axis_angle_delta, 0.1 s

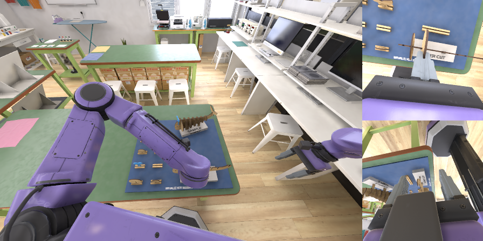R 404 -381 243, -10 41 -91, -97 -24 0, 70. L 333 22 230, 39 10 -92, 23 -97 0, 3. Base. Camera 127 16 761, 65 13 -75, 20 -98 0

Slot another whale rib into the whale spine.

right position: 0.0 0.0 0.0
left position: 0.0 0.0 -3.0; gripper: 0.0
base: 0.0 0.0 0.0
